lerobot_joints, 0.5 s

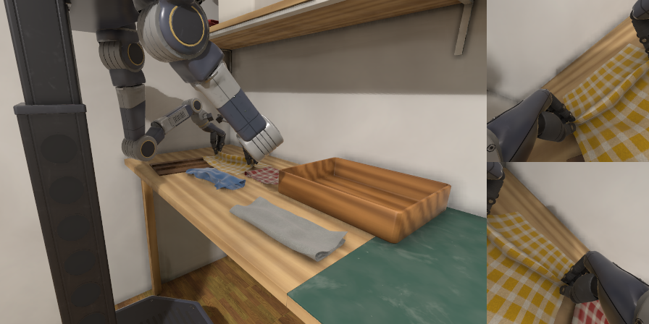R joints -5 45 -65 75 9 -74 58, 505 106 796, 1 0 -100, 98 20 1, 0, tips 14 35 126, 21 50 125, 4 50 127, -13 47 122, -27 49 109. L joints 32 11 -9 101 15 -76 -20, 479 324 796, 1 0 -100, -100 -3 -1, 0, tips 15 -37 125, 21 -49 125, 4 -50 125, -12 -47 122, -28 -49 109. Torso joints 554. Base. Camera -116 -705 1070, 56 78 -27, 81 -58 1
{"right_j1.pos": -4.9, "right_j2.pos": 45.2, "right_j3.pos": -65.4, "right_j4.pos": 74.9, "right_j5.pos": 9.0, "right_j6.pos": -74.4, "right_j7.pos": 57.9, "right_grip.pos": 0, "right_thumb_x.pos": 14.4, "right_thumb_y.pos": 35.4, "right_thumb_z.pos": 125.7, "right_index_x.pos": 20.7, "right_index_y.pos": 49.7, "right_index_z.pos": 125.4, "right_middle_x.pos": 4.2, "right_middle_y.pos": 50.2, "right_middle_z.pos": 126.8, "right_ring_x.pos": -12.7, "right_ring_y.pos": 47.2, "right_ring_z.pos": 122.0, "right_little_x.pos": -27.1, "right_little_y.pos": 48.9, "right_little_z.pos": 109.5, "left_j1.pos": 32.5, "left_j2.pos": 10.6, "left_j3.pos": -9.5, "left_j4.pos": 100.8, "left_j5.pos": 14.9, "left_j6.pos": -75.7, "left_j7.pos": -19.8, "left_grip.pos": 0, "left_thumb_x.pos": 14.6, "left_thumb_y.pos": -36.7, "left_thumb_z.pos": 125.1, "left_index_x.pos": 20.8, "left_index_y.pos": -49.5, "left_index_z.pos": 125.3, "left_middle_x.pos": 3.7, "left_middle_y.pos": -49.5, "left_middle_z.pos": 124.8, "left_ring_x.pos": -12.2, "left_ring_y.pos": -47.1, "left_ring_z.pos": 121.7, "left_little_x.pos": -28.0, "left_little_y.pos": -49.1, "left_little_z.pos": 109.5, "t1.pos": 553.8, "forward.pos": 0.0, "left.pos": 0.0, "turn_left.pos": 0.0}

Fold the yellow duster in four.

{"right_j1.pos": -5.1, "right_j2.pos": 46.4, "right_j3.pos": -64.3, "right_j4.pos": 76.5, "right_j5.pos": 10.1, "right_j6.pos": -76.9, "right_j7.pos": 57.0, "right_grip.pos": 0, "right_thumb_x.pos": 16.4, "right_thumb_y.pos": 54.7, "right_thumb_z.pos": 119.6, "right_index_x.pos": 20.0, "right_index_y.pos": 42.3, "right_index_z.pos": 122.6, "right_middle_x.pos": 4.7, "right_middle_y.pos": 43.0, "right_middle_z.pos": 123.2, "right_ring_x.pos": -12.6, "right_ring_y.pos": 47.5, "right_ring_z.pos": 122.0, "right_little_x.pos": -27.5, "right_little_y.pos": 49.2, "right_little_z.pos": 109.4, "left_j1.pos": 32.4, "left_j2.pos": 12.1, "left_j3.pos": -9.3, "left_j4.pos": 102.8, "left_j5.pos": 14.9, "left_j6.pos": -79.1, "left_j7.pos": -18.8, "left_grip.pos": 0, "left_thumb_x.pos": 16.7, "left_thumb_y.pos": -53.6, "left_thumb_z.pos": 119.2, "left_index_x.pos": 20.1, "left_index_y.pos": -42.1, "left_index_z.pos": 122.7, "left_middle_x.pos": 4.0, "left_middle_y.pos": -46.7, "left_middle_z.pos": 123.2, "left_ring_x.pos": -12.2, "left_ring_y.pos": -47.4, "left_ring_z.pos": 121.7, "left_little_x.pos": -27.9, "left_little_y.pos": -49.5, "left_little_z.pos": 109.5, "t1.pos": 553.9, "forward.pos": 0.0, "left.pos": 0.0, "turn_left.pos": 0.0}
